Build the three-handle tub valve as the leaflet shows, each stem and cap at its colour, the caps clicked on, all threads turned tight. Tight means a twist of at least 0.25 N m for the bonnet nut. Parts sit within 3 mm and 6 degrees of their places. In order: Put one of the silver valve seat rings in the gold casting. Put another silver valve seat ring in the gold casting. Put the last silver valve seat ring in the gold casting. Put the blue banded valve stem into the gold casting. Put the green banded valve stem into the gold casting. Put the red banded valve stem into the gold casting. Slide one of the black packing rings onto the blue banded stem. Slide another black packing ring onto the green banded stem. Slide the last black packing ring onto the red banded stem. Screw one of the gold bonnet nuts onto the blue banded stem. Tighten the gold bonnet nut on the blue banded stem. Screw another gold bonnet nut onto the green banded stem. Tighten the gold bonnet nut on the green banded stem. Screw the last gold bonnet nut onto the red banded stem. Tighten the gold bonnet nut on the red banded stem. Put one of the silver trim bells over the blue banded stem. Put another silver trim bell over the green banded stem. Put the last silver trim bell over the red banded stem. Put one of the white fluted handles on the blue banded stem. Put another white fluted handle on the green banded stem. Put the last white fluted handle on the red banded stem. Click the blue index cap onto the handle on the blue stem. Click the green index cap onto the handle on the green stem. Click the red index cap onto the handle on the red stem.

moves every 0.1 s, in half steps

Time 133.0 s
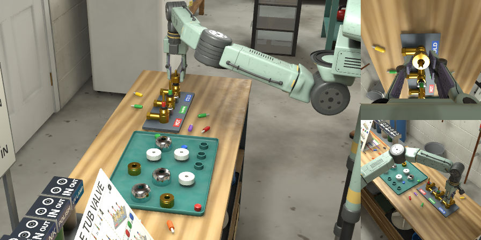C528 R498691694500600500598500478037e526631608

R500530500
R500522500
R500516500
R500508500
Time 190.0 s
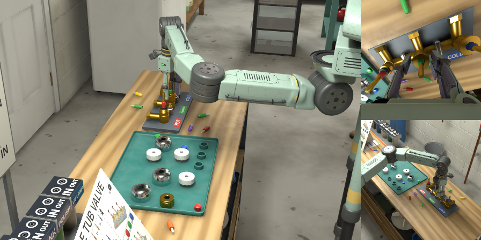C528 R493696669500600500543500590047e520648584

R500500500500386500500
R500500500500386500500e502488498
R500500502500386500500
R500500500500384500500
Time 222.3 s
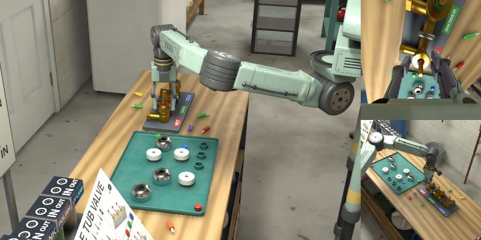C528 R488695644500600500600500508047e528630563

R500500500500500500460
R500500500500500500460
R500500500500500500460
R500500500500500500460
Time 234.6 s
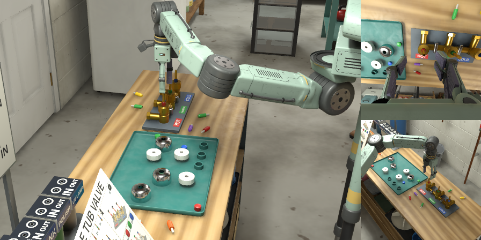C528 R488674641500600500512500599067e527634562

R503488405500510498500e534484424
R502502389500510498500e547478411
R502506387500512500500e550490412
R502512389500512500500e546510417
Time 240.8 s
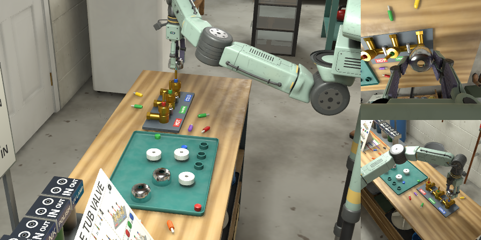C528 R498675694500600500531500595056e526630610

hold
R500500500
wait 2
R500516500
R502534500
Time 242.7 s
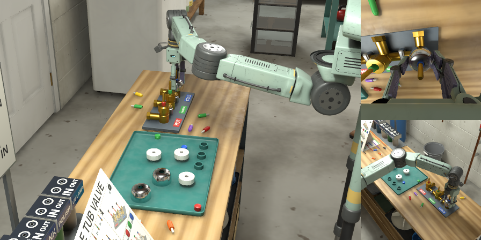C528 R498697694500600500531500595056e523641607

hold
hold
hold
hold
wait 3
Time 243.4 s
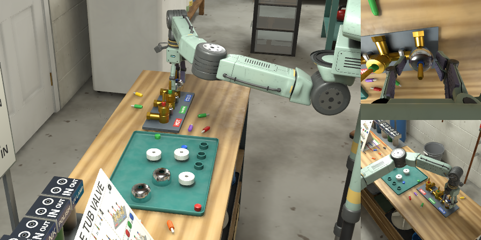C528 R498697694500600500531500595069e523641607

R500480500500500500503
R500454500500500500503
R500424500e510460508
R500410500e514452507
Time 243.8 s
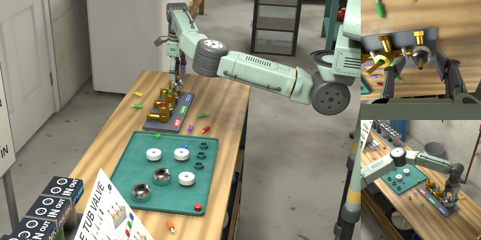C528 R498691694500600500531500595072e524637608

R500408490500498500500e513452502
R499424476500496500500e507462486
R495456446500494500500e498476451
R494480418500494500500e492486418
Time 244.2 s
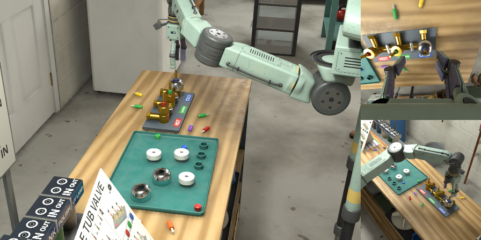C528 R498673688500600500529500596072e526629604

R493496397500494498500e492494400
R492500391500494498500e497498394
R491502387500492498500e503500393
R493502385500492498500e509500394
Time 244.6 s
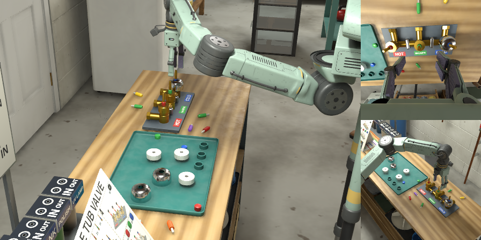C528 R497672669499600500525500597072e525628582

R493502385498492498500e516502397
R493502387498492498500e521504402
R492502391500492498500e526504407
R491504387500494498500e530506408
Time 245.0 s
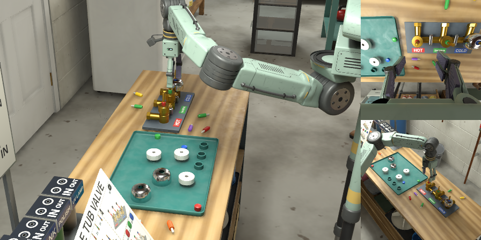C528 R495672646500600500519500598072e529628561

R491504387500494500500e535508411
R494506389498492500500e540508414
R494510391498492498500e541514420
R492516391500492498500e542518426
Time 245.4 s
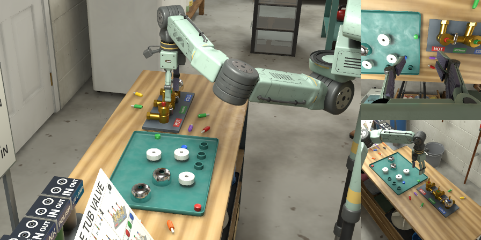C528 R494673619500600500513500599072e537630542

R492524389500492498500e546520427
R493528393498494500500e548520433
R493530393498494500500e548522437
R493532393498492500500e549526441
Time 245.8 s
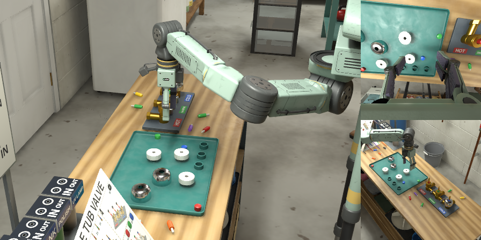C528 R492679597500600500509500600072e548635527

R493534393500492498500e550528445
R493534395500492498500e549526451
R493534393500492500500e552520455
R493534397498494500500
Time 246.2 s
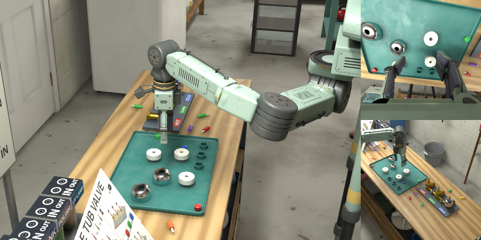C528 R490686574500600501503499600072e559641516

R495536405498496500500
R494540418
R495542446500498500500e523520483
R499536476
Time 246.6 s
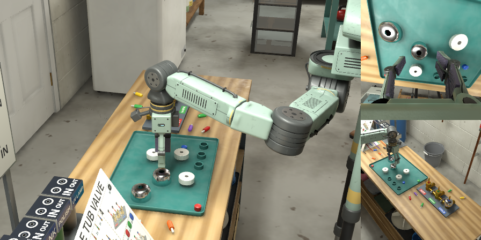C528 R489694557500600501501499600072e566646511

R501522494
hold
hold
hold
hold
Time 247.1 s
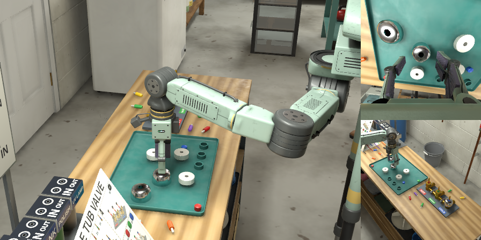C528 R489697557500600500500500600072e566647510

R498516500
R496532501
R496542503
R498542500
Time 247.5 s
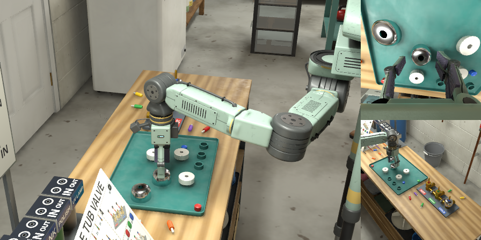C528 R489701557500600500500500600072e566650510

R500538500
R500526500
R502514500
hold
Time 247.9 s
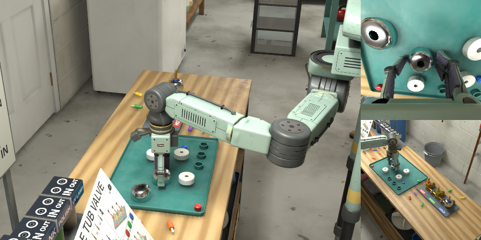C528 R489709557500600500500500600072e566654510

R500500500
R500500502500500500476e500494500
Re502490500
R500500500
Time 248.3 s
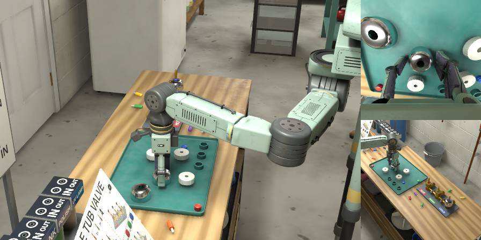C528 R489709557500600500500500600069e566653510

hold
hold
hold
hold
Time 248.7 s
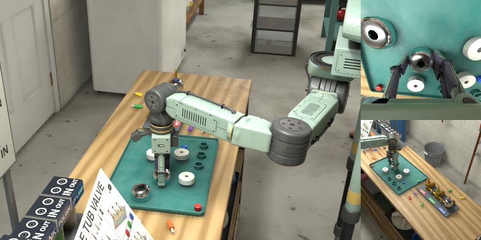C528 R489709557500600500500500600056e566653510

hold
hold
hold
R500478500
R500456500
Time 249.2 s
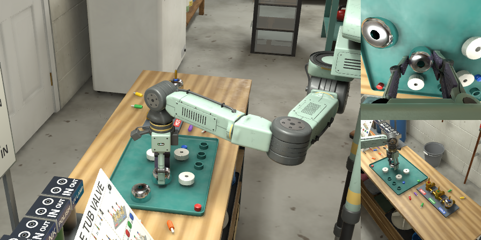C528 R489706557500600500500500600056e566652510

R500432508
R500424522
R500430551e475458519
R503448577e465460528
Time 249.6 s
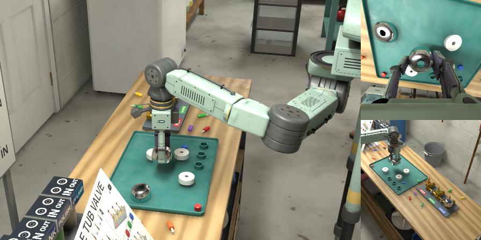C528 R489691564500600500500500600056e564645512

R503460595e454468536
R505466603e451476541
R504466601500500500500e450476545
R504466601e451476549
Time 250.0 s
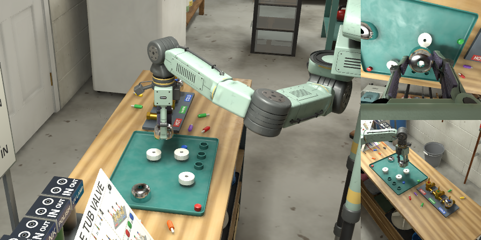C528 R490685582500600500500500600056e554639521

R503464604e451472553
R504466601e452474557
R505468603e452476563
R505472603e452480567
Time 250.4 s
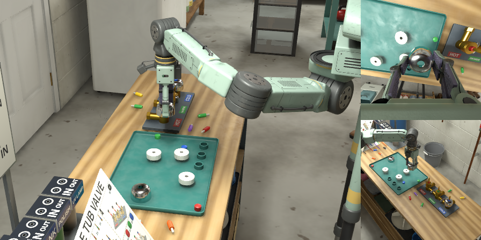C528 R491678604500600500500500600056e543633533

R503476606e455480570
R503482606e458482574
R503488607e461486577
R505492605e463488581
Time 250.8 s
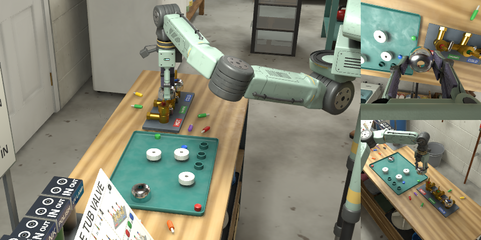C528 R491674626500600500500500600056e534629549

R505496607e466492584
R504500609e469494588
R503502607e473498589
R503502606e478498592
